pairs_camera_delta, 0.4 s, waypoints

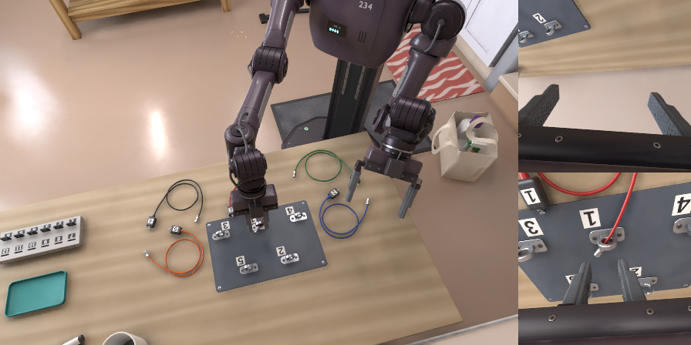R -3 140 913, 10 75 66, 98 -17 5, 32. L 262 71 771, -26 93 28, 95 29 -9, 110. Camera 908, -5 -52 -85

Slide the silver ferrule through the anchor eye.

R: position x=-1 y=+1 z=-1 rotation rx=-0.4 ry=+0.2 rz=+0.5 | L: position x=+0 y=-1 z=+0
